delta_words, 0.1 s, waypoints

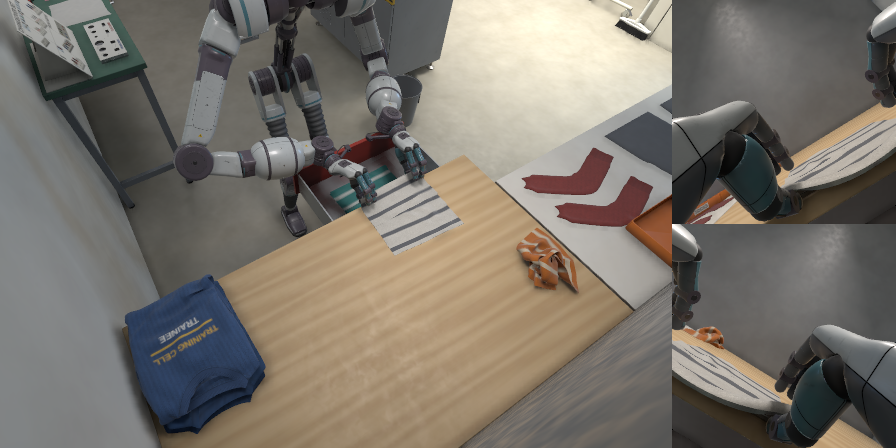R 109 1130 871, 48 62 -63, 37 -79 -49, 33, tips 21 19 153, 30 72 155, 6 72 155. L 281 1129 978, 33 62 -71, -26 79 56, 31, tips 22 -19 154, 29 -68 155, 6 -72 155. Base. Camera 1971, 0 83 56, 100 0 0

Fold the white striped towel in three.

R down 2 near 1 tipaway 0 close 5t500500500i500494500m500495500 L right 1 down 2 near 1 tipaway 0 close 7t500499500i500507500m500505500 B500500500
